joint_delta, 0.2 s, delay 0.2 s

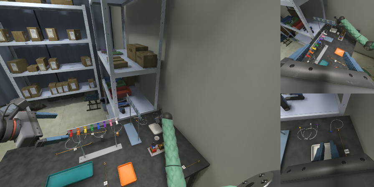R joints 17 7 29 90 14 -64 147, 832 -602 98, 72 -13 -69, -4 -99 15, 19. L joints 47 48 -37 139 -109 68 -8, 596 73 522, 38 -72 -58, -92 -26 -29, 110. Torso joints 853. Camera 143 -43 859, 77 -42 -48, -48 -88 0

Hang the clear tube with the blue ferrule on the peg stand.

R573503534386472518566500 L499501501502499500501500
